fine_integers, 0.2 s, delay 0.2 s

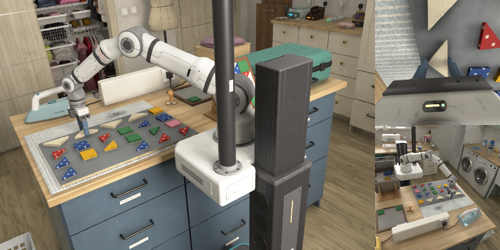R 638 383 25, 0 0 -100, -100 -4 0, 50. Base. Camera -760 692 683, 77 -46 -45, -55 -83 -8
63772,38343,2496,-22648,21772,26,4986,0,0,0

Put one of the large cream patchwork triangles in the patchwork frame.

63723,38064,4061,-22649,21769,30,4613,-6,0,0
